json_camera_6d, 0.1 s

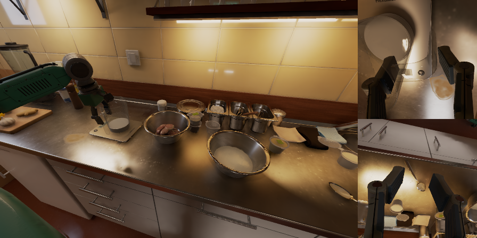R 532 150 74, -1 77 64, -96 -19 21, 35. L -319 -9 587, 3 74 68, -17 67 -72, 53. Base. Head 30 33. Camera 448, 0 -84 -55
{"right": {"position": [0.532, 0.150, 0.074], "rotation": [-0.282, 0.613, -0.738, -0.959, -0.189, 0.210], "gripper": 0.035}, "left": {"position": [-0.319, -0.009, 0.587], "rotation": [0.986, 0.091, -0.140, -0.165, 0.672, -0.722], "gripper": 0.053}, "base": [0.000, 0.000, 0.000], "head": [0.525, 0.577]}

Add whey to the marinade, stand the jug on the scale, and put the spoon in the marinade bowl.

{"right": {"position": [0.536, 0.159, 0.121], "rotation": [-0.153, 0.687, -0.710, -0.988, -0.123, 0.094], "gripper": 0.035}, "left": {"position": [-0.318, -0.009, 0.586], "rotation": [0.986, 0.092, -0.140, -0.165, 0.676, -0.718], "gripper": 0.077}, "base": [0.000, 0.000, 0.000], "head": [0.525, 0.577]}
